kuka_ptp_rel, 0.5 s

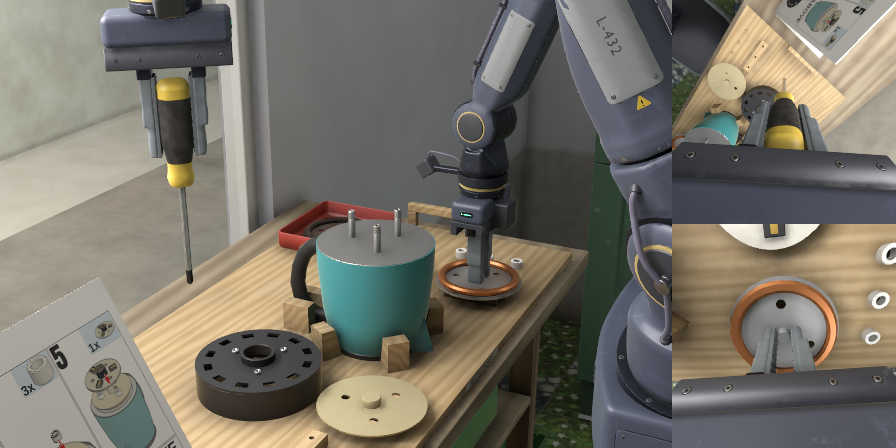R joints -24 48 -33 114 10 23 -8, 417 -198 46, 0 0 -100, -1 -100 0, 15. L joints -23 31 -46 61 3 90 107, 519 335 379, -1 0 -100, 82 57 -1, 29. Torso joints 580. Base. Camera -36 1041 652, 45 -81 -38, -88 -48 -2

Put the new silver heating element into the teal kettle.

R: PTP_REL {A1 -13.15, A2 -12.65, A3 -10.28, A4 -0.94, A5 -4.58, A6 16.09, A7 4.18}
R: GRIP(9.3)
L: PTP_REL {A1 0.05, A2 0.06, A3 0.02, A4 -0.26, A5 0.03, A6 0.21, A7 -0.01}
L: GRIP(0.2)
SET_torso({t1 -1.0})
